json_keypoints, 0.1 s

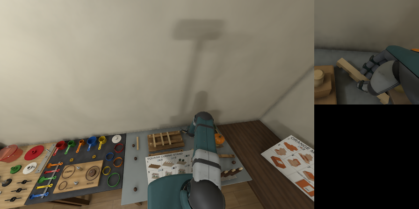R 624 -193 32, 12 17 -98, 80 -61 -1, 12, tips 15 34 124, 23 62 125, 6 59 125. Base. Camera 23 166 1033, 73 -6 -68, -8 -100 0
{"arm": {"points": [609.6, -214.2, 148.8, 611.6, -183.7, 31.7, 636.9, -203.0, 31.4], "thumb": [14.9, 33.6, 124.1], "index": [23.5, 61.5, 125.1], "middle": [5.8, 59.3, 125.4]}, "base": [0.0, 0.0, 0.000]}

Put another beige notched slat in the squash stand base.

{"arm": {"points": [607.8, -214.4, 183.4, 614.0, -181.2, 67.8, 629.2, -194.2, 66.6], "thumb": [16.4, 44.3, 121.5], "index": [22.7, 56.6, 123.6], "middle": [5.7, 54.8, 123.6]}}
